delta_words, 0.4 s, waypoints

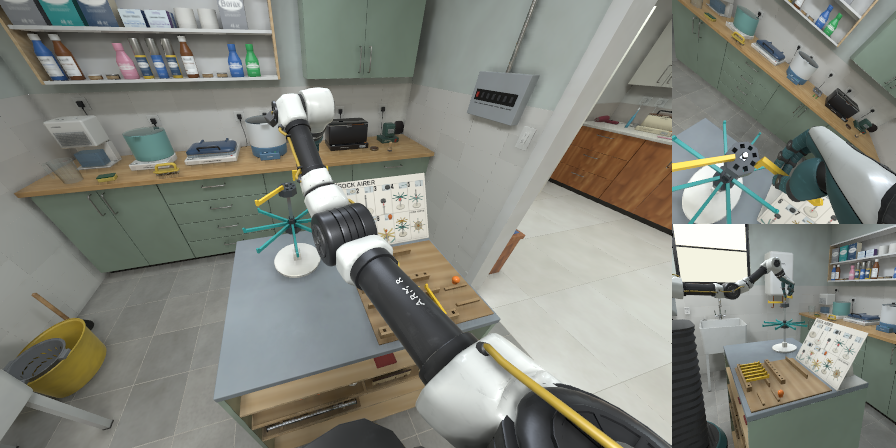R -102 287 663, -5 100 0, -32 -2 95, 4, tips 15 37 125, 23 56 125, 6 55 126, -10 43 56, -22 42 51. Base. Camera 692, 0 60 80, 100 0 0

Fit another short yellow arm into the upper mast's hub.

R left 10 down 14 away 10 tipaway 1 cw 5 tipright 1 close 4t500509497i500497498m500494497r500500500l501500500 B500500500
